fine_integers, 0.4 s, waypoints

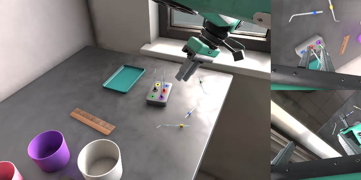R 576 44 381, 0 0 -100, 0 100 0, 110. L 665 280 101, 11 54 -84, -26 83 50, 24. Camera 208 569 479, 76 -22 -62, -35 -93 -10
57630,4444,38131,-8,-31397,31,11000,66481,27960,10063,-3318,28334,8093,2415

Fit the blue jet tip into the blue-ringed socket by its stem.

57654,4379,38116,-16,-31403,7,11000,65060,26878,7929,3141,30619,10738,2415
